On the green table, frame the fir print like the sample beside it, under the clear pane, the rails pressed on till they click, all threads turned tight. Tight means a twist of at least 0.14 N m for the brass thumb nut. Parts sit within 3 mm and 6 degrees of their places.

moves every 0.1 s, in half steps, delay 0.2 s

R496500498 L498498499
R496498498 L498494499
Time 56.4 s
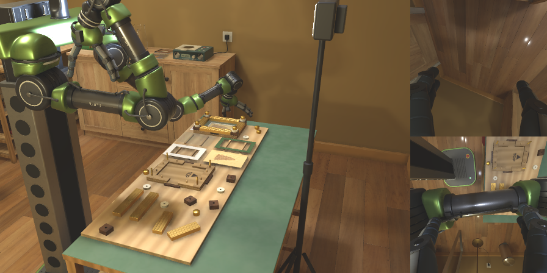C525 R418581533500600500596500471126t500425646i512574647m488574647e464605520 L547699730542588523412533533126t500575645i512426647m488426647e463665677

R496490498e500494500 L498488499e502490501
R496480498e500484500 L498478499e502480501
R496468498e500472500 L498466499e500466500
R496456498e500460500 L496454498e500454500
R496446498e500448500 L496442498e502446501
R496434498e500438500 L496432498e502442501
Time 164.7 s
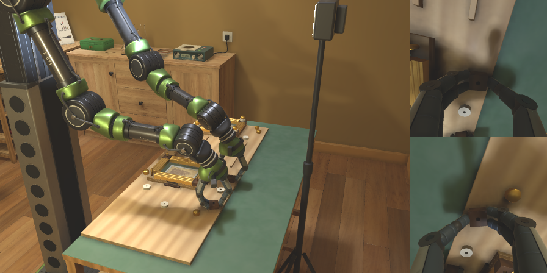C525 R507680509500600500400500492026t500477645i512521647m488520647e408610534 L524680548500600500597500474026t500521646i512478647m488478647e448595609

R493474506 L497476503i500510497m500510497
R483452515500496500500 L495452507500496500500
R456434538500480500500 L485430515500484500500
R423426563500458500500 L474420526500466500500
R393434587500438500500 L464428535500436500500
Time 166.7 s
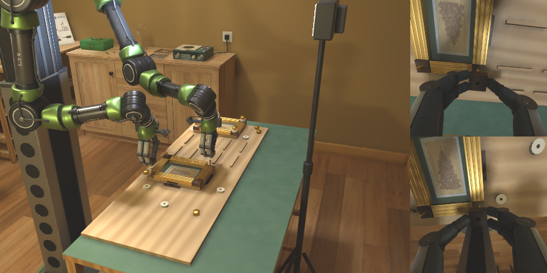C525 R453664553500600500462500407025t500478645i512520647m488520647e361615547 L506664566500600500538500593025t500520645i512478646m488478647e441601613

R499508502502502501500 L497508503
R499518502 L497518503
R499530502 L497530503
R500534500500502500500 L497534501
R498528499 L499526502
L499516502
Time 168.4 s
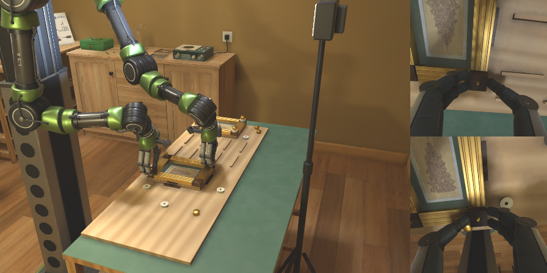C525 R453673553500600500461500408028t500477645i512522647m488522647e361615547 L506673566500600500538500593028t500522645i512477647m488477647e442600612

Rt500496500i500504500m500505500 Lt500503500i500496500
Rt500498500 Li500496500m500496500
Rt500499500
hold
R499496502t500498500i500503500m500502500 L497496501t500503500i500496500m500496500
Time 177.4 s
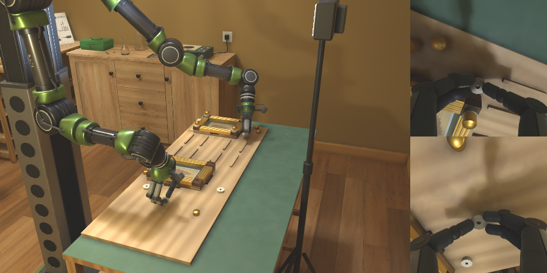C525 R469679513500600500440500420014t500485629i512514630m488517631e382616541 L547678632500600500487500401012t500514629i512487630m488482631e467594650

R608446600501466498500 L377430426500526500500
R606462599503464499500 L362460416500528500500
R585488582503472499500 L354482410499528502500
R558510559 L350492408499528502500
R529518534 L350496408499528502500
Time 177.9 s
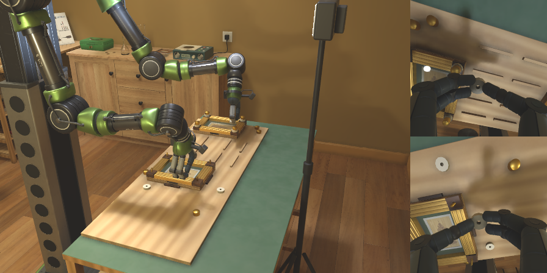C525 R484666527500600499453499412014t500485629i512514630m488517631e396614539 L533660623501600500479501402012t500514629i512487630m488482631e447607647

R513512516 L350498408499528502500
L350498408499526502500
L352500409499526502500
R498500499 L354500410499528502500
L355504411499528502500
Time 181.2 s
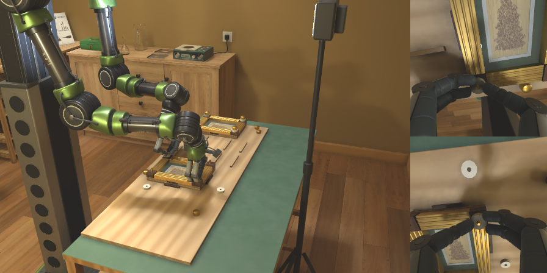C525 R495675536500600500461500408014t500485629i512514630m488517631e403611539 L466675581500600500440500420012t500514629i512487630m488482631e409616649

Rt500495500i500506500m500504500 Lt500505500i500495500m500495500
Rt500495501 Lt500506500i500494500m500497500
Lm500500499
hold
Lm500501500
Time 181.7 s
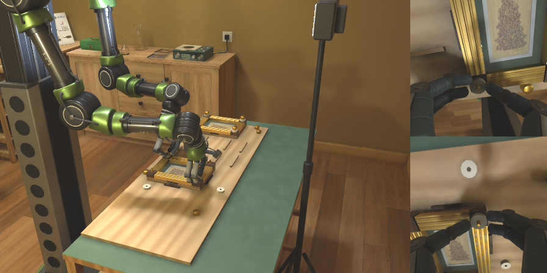C525 R495676536500600500461500408025t500479629i512520631m488521631e404611539 L466676581500600500440500420024t500520629i512481630m488478631e409616649

R497496501t500499500i500501500m500501500
R495482502
R487468501
R469462502500508500500
R446466503500516500500 L498496499t500501501i500499501m500499500
R420476505500526500500 L502476496
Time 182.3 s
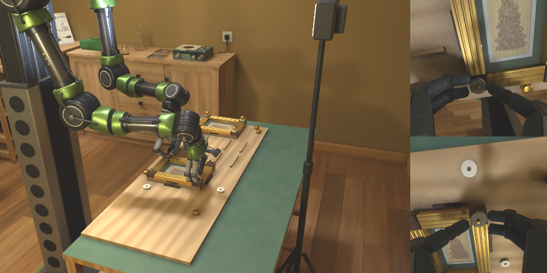C525 R494674536500600500461500408028t500477630i512522631m488522631e403612539 L466676581500600500440500420026t500522629i512479630m488479631e409616649

R399486507500534500500 L510456487500498500500t500501500i500499500
R384496507500540500500 L537450459500480500500
R378506507500544500500 L565460428500460500500
R378514507500546500500 L595478399500440500500
R382520507499548502500 L610492384500428500500
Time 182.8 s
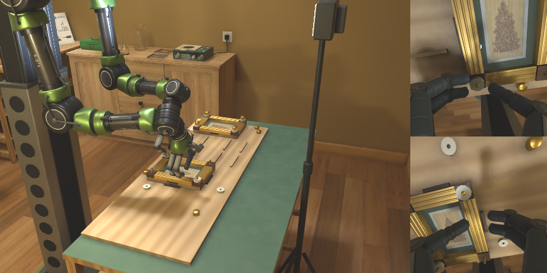C525 R480669537500600500447500415028t500477630i512522631m488522631e386616542 L468671580500600500441500419028t500523630i512478631m488478631e410616648

R393524507499544502500 L617502378500424500500
R404526505500538500500 L618508376498422499500
R422526510t500498500 L622512371501420498500
R441530506 L618512374501420498500
R464522502498504499500 L615518377499418497500
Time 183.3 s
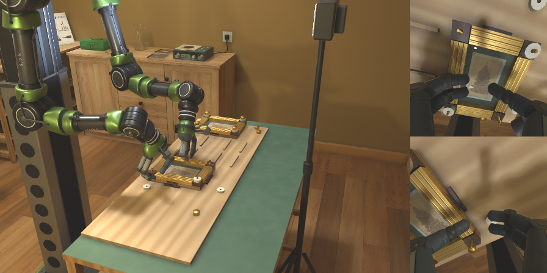C525 R458673538499600500424500435027t500478630i512522631m488522631e361615549 L488669559499600500481500402028t500523629i512478630m488478631e427612633

R480514500 L607524385499420497500
L587534407499440497500
L563538433
L533530464
R498498504 L514518487
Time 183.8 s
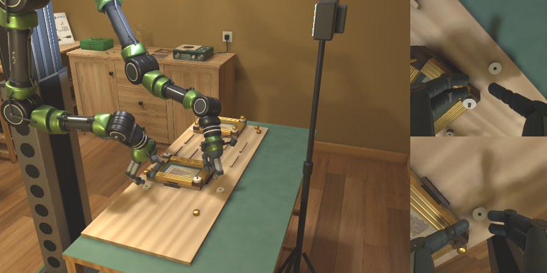C525 R450677538500600500420500439028t500477630i512522631m488522631e353614551 L510674535499600501533501405028t500523629i512478630m488478631e445598611

hold
L499500502499500497500
hold
hold
hold
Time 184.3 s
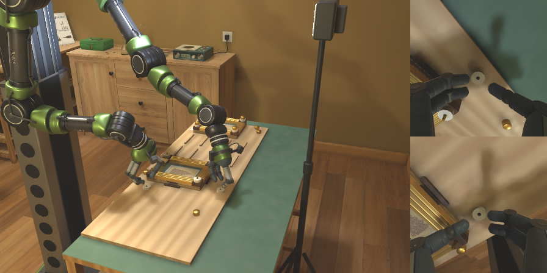C525 R450677539500600499421500439028t500477630i512522631m488522631e353614551 L514677530500600500538501408028t500523629i512478630m488478631e451590604

hold
R499512502 L499510502
R498526504502500501500 L501524503
R498536504 L501534503
R499536502t500504500i500496500m500495500 L499536502t500496500i500504500m500505500
R499526502t500505500i500495500 L499524502t500495500i500505500
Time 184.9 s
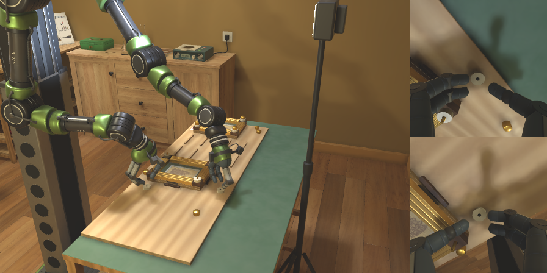C525 R450679539500600500421500439028t500477630i512522631m488522631e353614551 L514679530500600500538500408028t500523629i512478630m488478631e452590604

Rt500505500i500495500m500494500 Lt500495500m500505500
Rt500505500i500495500m500494500 Lt500495500i500505500m500505500
R497502503t500505500i500495500m500494500 Lt500495500i500505500m500505500
Rt500500501i500495500m500499499 Lt500499500i500501500m500501500
Rt500501499i500499499m500498498 Lt500499498m500502498
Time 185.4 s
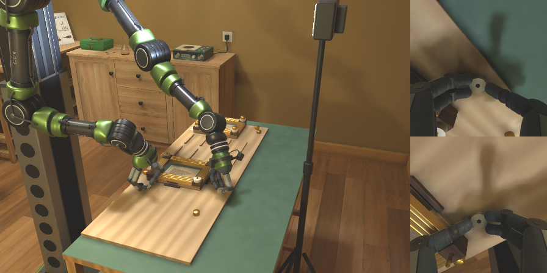C525 R451684539500600501421500439017t500483629i512516631m488516631e354614551 L514684530500600500538500408018t500518629i512483630m488483631e456583600

Rt500502498i500498498m500497497 Lt500497497i500503497m500503497
Rt500505498i500497498m500495498 Lt500495497m500504497
Rt500505498i500496498 Lt500498499i500502499m500502499
R499498502m500494498 L496496505t500498500m500503499
R499486502 L498478506t500497499i500502499
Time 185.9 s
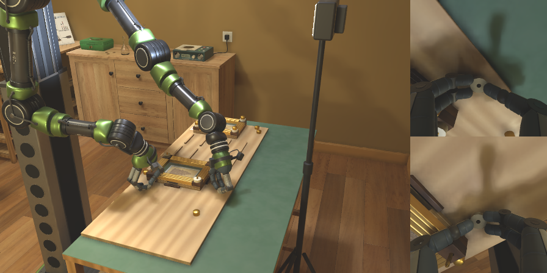C525 R450684539500600501421500439014t500484629i512515631m488516631e354614551 L514684530500600500538500408014t500515628i512484630m488484630e456583600

R499470502 L495456511i500503499m500504499
R500450506498496499500 L491432531498514499500t500496498
R501434513498494499500 L483416560500530500500
R504426528500488500500 L475416596500556500500
R508424543500480500500 L469424626500582500500
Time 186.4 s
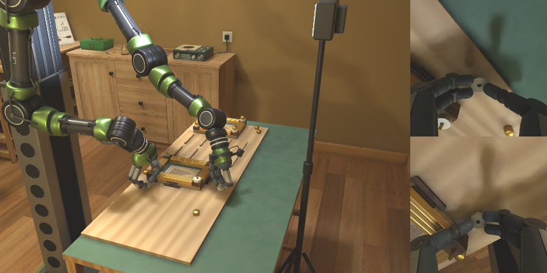C525 R451680539500600500421500439014t500484629i512514630m488515631e354614551 L514679531500600500537500407014t500516628i512485630m488485630e451591605

R511434557500470500500 L466440642500602500500
R513450566500462500500 L465456644499612502500
R512472564500464500500 L468478621499594502500
R510494552500474500500 L476504592499562502500
R506506533500484500500 L485516557
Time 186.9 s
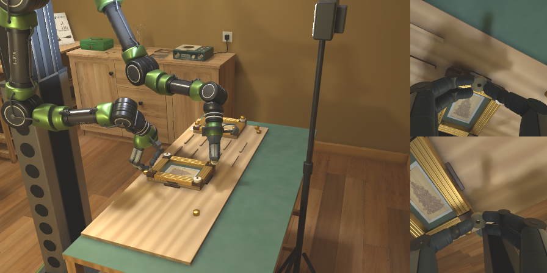C525 R452667547500600500430500429014t500484629i512514630m488515631e355614549 L509666553501600500488501401014t500516628i512485630m488485631e442605623

R501508518 L491516531
hold
R498500504502500501500 L496502505
Rt500506497i500498499m500494497
hold
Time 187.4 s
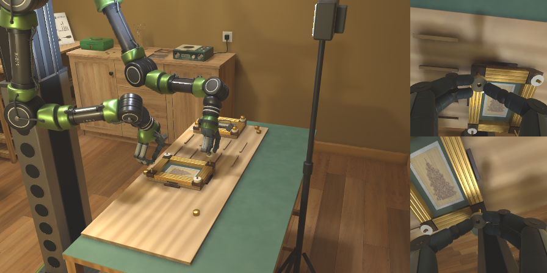C525 R454667553500600500439500420014t500484629i512514630m488515631e357615547 L506667565500600500462500408014t500516628i512485630m488485631e440607629

hold
R498506499 L499506502
R497518497 L501516503
R498528495 L501528503
R497536497 L501536503
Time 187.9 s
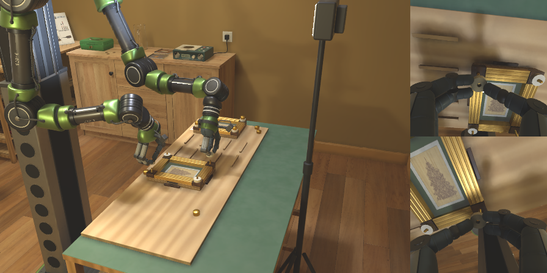C525 R454667553500600500439500421014t500484629i512514630m488515631e357615547 L506668565500600500462500408014t500516628i512485630m488485631e440607629

R498530499 L500532500
R498520499
hold
hold
hold
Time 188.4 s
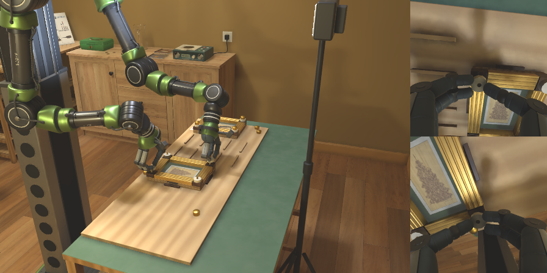C525 R454673553500600500439500421014t500484629i512514630m488515631e357615547 L506673565500600500462500408014t500516628i512485630m488485631e441607628

R499502502 L497500501
R499508502 L499508502
R499516502t500504498i500499500m500495498 L499516502t500497499i500502500m500502499
R497516501t500501499m500498499 L499516502t500499500i500501500m500501500
R497510501t500499500i500501500m500501500 Lt500501500i500499500m500499500
Rt500498500i500502500m500502500 Lt500503500i500498500m500498500
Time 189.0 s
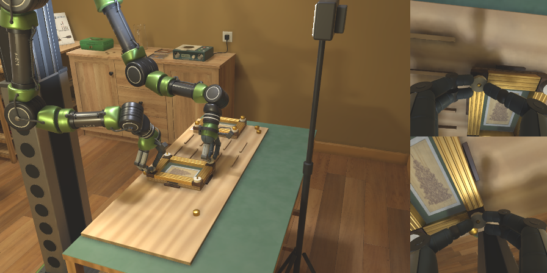C525 R454674553500600500439500421014t500484629i512514630m488515631e357615547 L506674565500600500462500408014t500515628i512485630m488485631e441607628

Rt500496500i500504500m500504500 Lt500504500i500496500m500496500
Rt500495500i500506500m500506500 Lt500504500i500496500m500495500
L497498501t500503501i500496500
Rm500502499 Lt500503501m500497500
R499496502t500496500i500504500m500503499 L497496501t500505501i500496500m500496500
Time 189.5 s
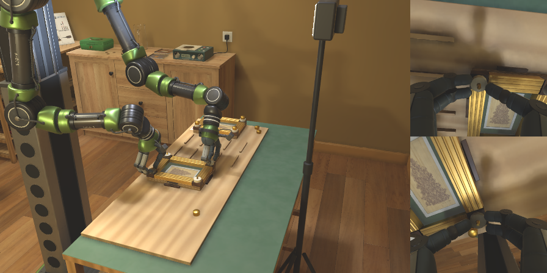C525 R454676553500600500439500421021t500480629i512517631m488519631e357615547 L506676566500600500462500408020t500519628i512481630m488482631e441606628

R499480502t500492500i500509500m500508499 L497480501t500509501i500492500m500491500
R498460499m500508500 L499460502t500508500i500492500
R494438489 L503438512
R489428476t500498500 L509428525
R483440464 L512440538t500501500
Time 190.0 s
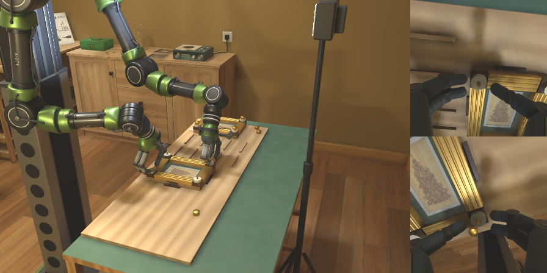C525 R454674553500600500439500421035t500473629i512525631m488525630e357615547 L506675565500600500462500408034t500526630i512475631m488475631e441607628

R480462459 L514462543
R485484470 L511484535
R491494481
hold
hold
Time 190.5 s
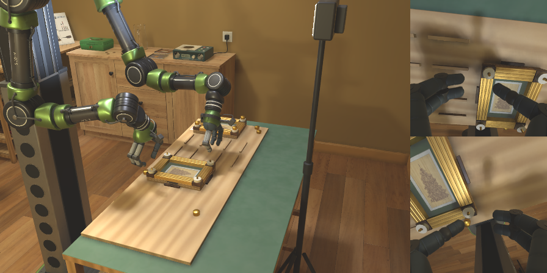C525 R451664547500600501439500421042t500470629i512529631m488529630e356614549 L509664571500600500462500407042t500530629i512471631m488471631e440608631

hold
hold
Lt500502502i500498502m500498502
Lt500512511i500489510m500489510
Lt500528516i500473516m500473516
Lt500537513i500467513m500467513
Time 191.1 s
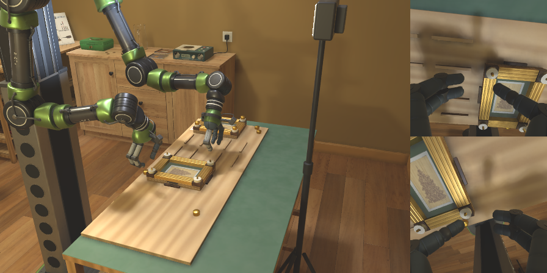C525 R451664546500600500439500421042t500470629i512529631m488529630e356614549 L509664572500600500462500408045t500531631i512470632m488470632e440608631

Lt500531506i500472506m500472506
hold
Lt500508499i500490499m500490499
hold
Li500496500
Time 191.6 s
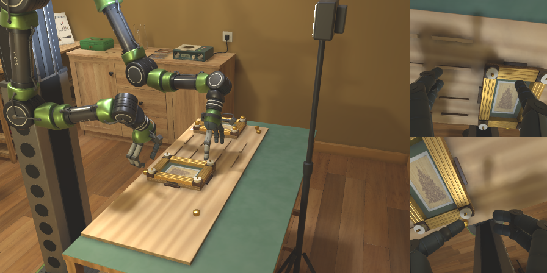C525 R451664546500600500439500421042t500470629i512529631m488529630e356614549 L509664572500600500462500408125t500573646i512431647m488431647e440608631

Rt500498502i500502502m500502502
Rt500488511i500511510m500511510
Rt500472516i500528516m500527516
Rt500463514i500533514m500533514
Rt500469506i500528507m500528507
Ri500515501
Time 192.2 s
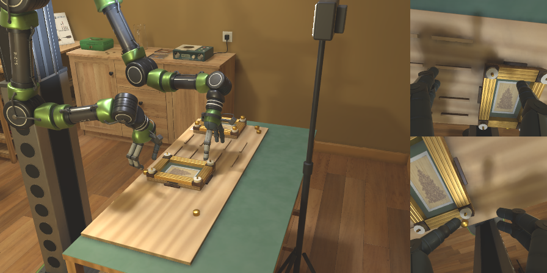C525 R451664546500600500439500421067t500457640i512542641m488541641e356614549 L509664572500600500462500408126t500575645i512425647m488426646e440608631

Rt500492499i500510499m500510499
hold
hold
R508500492t500508500i500491500m500492500 L507496514500494500500t500491500i500509500m500509500
R516500483t500512500i500488500m500489500 L516496524500486500500t500488500i500512500m500513500
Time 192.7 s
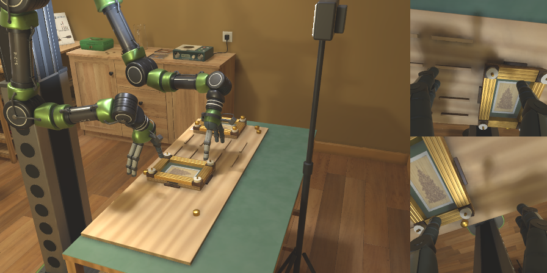C525 R451664546500600500439500421126t500425646i512573647m488573647e356614549 L509664572500600500462500408126t500575645i512426647m488426646e440608631

R524502473i500490499m500489499 L525496539500478500500t500489500i500511500m500512500
R528502469t500510499i500491499m500490499 L531498546500474500500t500489500i500510500m500511500
R533502464t500510499i500489499m500489499 L540500558500466500500t500489500i500511500m500512500
R536502461t500511500i500488500m500488500 L547500570500458500500t500489500i500511500m500512500
R540502456498500499500t500512500i500488500m500487500 L554502577500452500500t500489500i500510500m500512500
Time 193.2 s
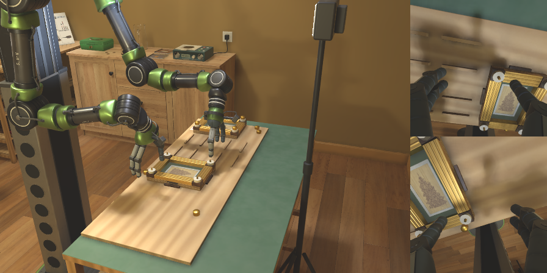C525 R454664542500600501439500421105t500438646i512560647m488560647e360615549 L512664577500600500470500404104t500561646i512439647m488441647e441608633

R544504451t500512500i500487500m500487500 L556502582500450500500t500489500i500511500m500512500
R545504450t500511500i500488500m500488500 L558504583500450500500t500489500i500511500m500512500
R548504449t500512500i500488500m500488500 L557504585500448500500t500489500i500511500m500512500
R548504449t500512500i500488500m500488500 L558504583501448498500t500488500i500511500m500512500
R548504449t500512500i500488500m500488500 L557502585501448498500t500488500i500512500m500512500
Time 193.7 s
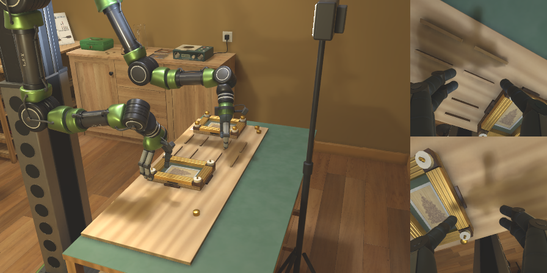C525 R462665534500600500439500421069t500456646i512542646m488541646e369616547 L523664591500600500500500400069t500544646i512456647m488459647e442608638

R547504446t500512500i500488500m500488500 L560502584501450498500t500488500i500512500m500512500
R549504447t500502500i500499500m500499500 L559502586500450500500t500492500i500512500m500505500
R549504447t500505498i500496499m500496499 L560502584500450500500t500494500i500506500m500505500
R549504447t500503500i500499500m500499500 L558502583500450500500t500498499i500502499m500501499
R547504446t500505500i500496500m500497500 L558502583503448499500t500495499i500503499m500505499
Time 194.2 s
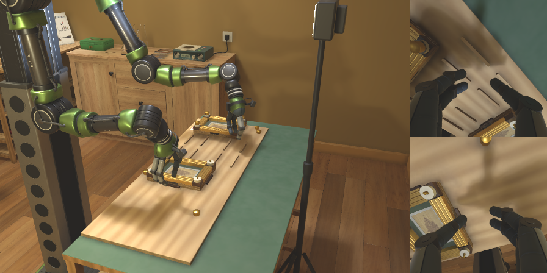C525 R470666525500600500439500421038t500471646i512527647m488526646e381616542 L533665605500600500531500405038t500528646i512471647m488475647e444608643

R546504448t500506499i500495499m500495499 L557502585503448499500t500499500i500501500m500501500
R546506448t500500501i500500501m500500501 L557502585501448498500t500496499i500503499m500502500
R545508450t500503500i500498500m500498500 L560502584501450498500t500494498i500506499m500504499
R544510451t500500501 L558504583501448498500t500501500i500501500m500499500
R544512453t500503499i500497499m500497499 L559506581501448498500t500502501m500499501
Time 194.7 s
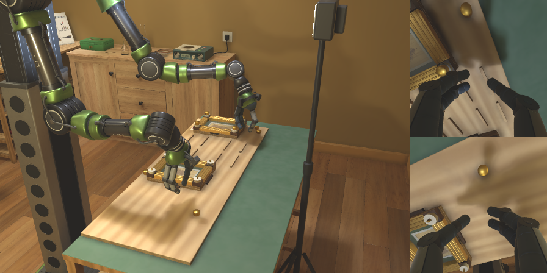C525 R481667513500600500439500421029t500477645i512523646m488522646e392614537 L546666623499600500564500423028t500523645i512477646m488478646e449606646

R540514456t500499500i500499500m500499500 L555510580500446500500
R536514461t500499500 L552512576500448500500
R528516469m500501501 L542520565500456500500
R521516476 L533524551503470499500
R515518480 L522532535503482499500
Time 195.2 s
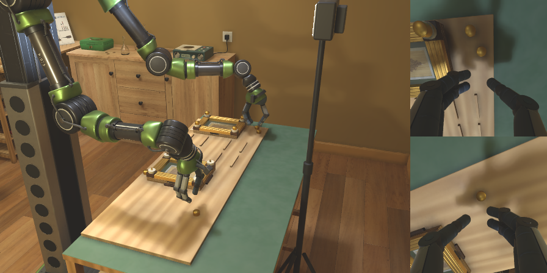C525 R489670504500600500439500421027t500477645i512522646m488521646e402611531 L558668639499600499586500450027t500523645i512478646m488478647e457601650

R511518483 L516532524
L507524514
hold
R501502498 L499504502
hold
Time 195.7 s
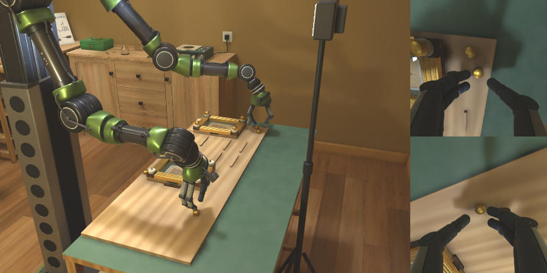C525 R493674500500600500439500421028t500477645i512522646m488522647e407609528 L563673646499600500593501462027t500523645i512478646m488478647e463597652

hold
hold
R498512499 L500510500
R499524497 L502524501499502497500
R499534497 L502534501
R498536499t500504500i500496500m500495500 L499536502t500496500i500504500m500505500
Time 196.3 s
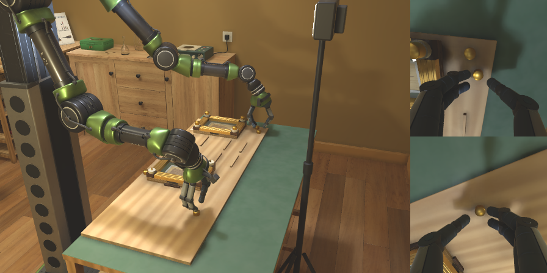C525 R493674500500600500439500421028t500477645i512522646m488522647e407609527 L564674646500600500593500462027t500523645i512478646m488478647e463597652

R497526501t500505500m500494500 L497526501t500495500m500506500
Ri500495500m500494500 Lt500495500i500505500m500506500
Rt500505500i500495500m500494500 Lt500495500i500505500m500506499
Rt500505500i500496500m500494499 Lt500495500i500505500m500506499
Rt500505500i500495500m500494499 Lt500499500i500505500m500501500
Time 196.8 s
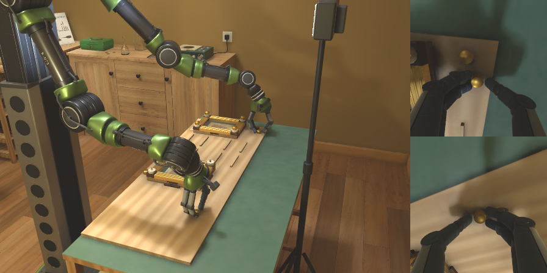C525 R493680500500600500439500421020t500481645i512518646m488518647e408608527 L564680647500600500592499462019t500518645i512482646m488483647e466595652

Rt500499500i500498500m500499499 Lt500501500i500502500
Rt500503498i500498499m500497499 Lt500496498i500502499m500504498
Rt500507497i500496498m500494498 Lt500491497i500503499m500506498
Rt500510496i500495497m500492497
R498496499t500506498i500497499m500495498 L496494498t500493498i500503499
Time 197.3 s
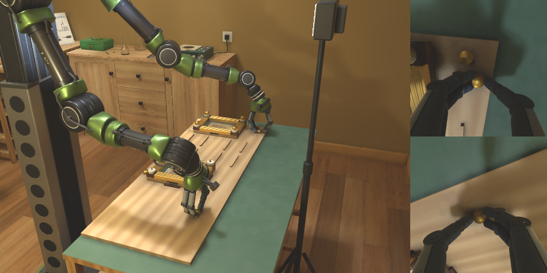C525 R493680500500600500439500421015t500483646i512515647m488515647e408608527 L564680647501600500592499462016t500518646i512486647m488485647e466595652

R497480503 L492474494i500504498m500506498
R492464509501498498500 L485452483
R478448526501490498500i500496499m500494498 L464434452500506500500
R463442545500480500500 L437430417500514500500
R448442567500470500500 L414440385500520500500
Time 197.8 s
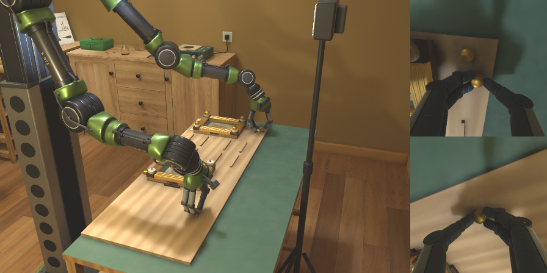C525 R493679500500600500439500421014t500484645i512515646m488515647e407609527 L564679646500600500592499462013t500516645i512486646m488485647e464596652

R435448581500460500500 L402452367500524500500m500507498
R428456593502452501500t500506498i500495498m500493498 L395466358500526500500t500492497i500505498m500508497
R423462600502448501500t500507498 L394472355500526500500i500506498
R421468604501446503500t500508497i500494498m500492497 L394474355499526502500
R419470605499448502500 L394474355499524502500
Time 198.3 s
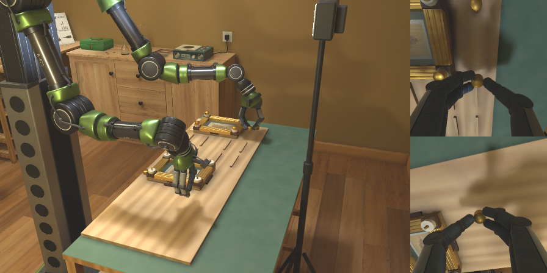C525 R484668512501600500456500410013t500484645i512515646m488514647e398613534 L549667626501600500587499451013t500516645i512486646m488485647e447607646

R418472606500448500500 L394474355499524502500
R418474606500448500500 L393476353499524502500
R419478605502446496500 L393476353500526500500t500493498i500504499m500507498
R421482604500446494500 L395478353500526500500t500494498i500503499m500506498
R426490597501448492500 L395484358500526500500i500504499
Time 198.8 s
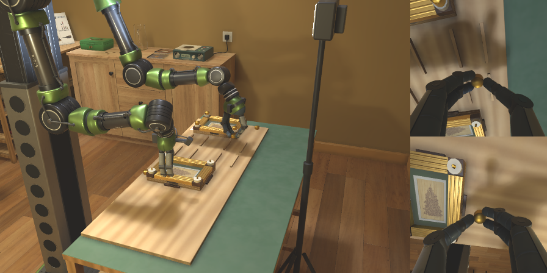C525 R469662532501600499490500401013t500484645i512514646m488514647e385616542 L529663597501600500578500437013t500515645i512486646m488485647e434611640

R433500587500454494500 L401494365499526502500t500493497i500505498m500507497
R449514565502468501500 L422514393t500493498
R465526546501482509500 L445530425497512501500t500494498i500504499m500506498
R482524527t500505499i500497499m500495498 L470530459m500507498
Lm500506498
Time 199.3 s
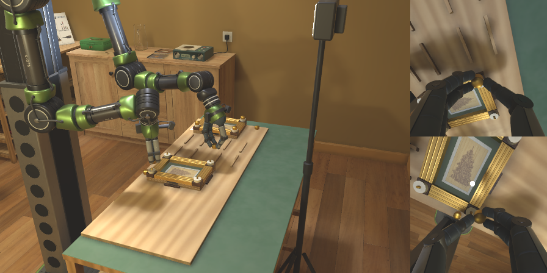C525 R456661550505600500522499403013t500484645i512514646m488514647e372616546 L510660570501600501566500425013t500515645i512486646m488485647e428612634

hold
hold
hold
hold
R496510500499500502500 L500510500
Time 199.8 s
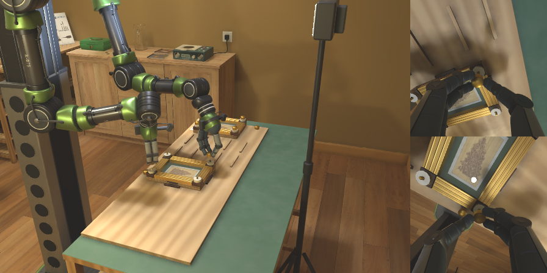C525 R454664554501600500525500403013t500484645i512514646m488514646e372616545 L506664565500600500564500423013t500516645i512486646m488485647e427612633

R494522500 L502520501502498501500
R496532500 L502532501
R496536500 L502534501
R497528501500502500500 L500526500
hold
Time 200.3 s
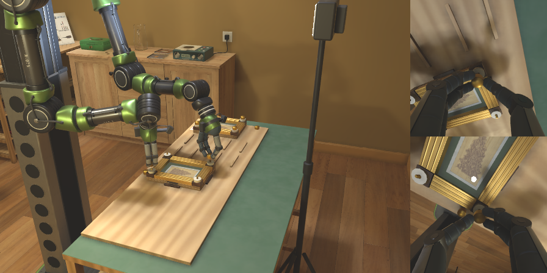C525 R453667553500600500525500403013t500484645i512514646m488514646e372616545 L506667565500600500565500424013t500516645i512486646m488485647e428612633

hold
Rt500506498i500495499
Rt500507497i500495498m500494498
Rt500508497i500494498m500493498 Li500505498m500507498
R497502501500506500500t500509496i500493497m500492497 L497502501500508500500t500491497i500506498m500509497
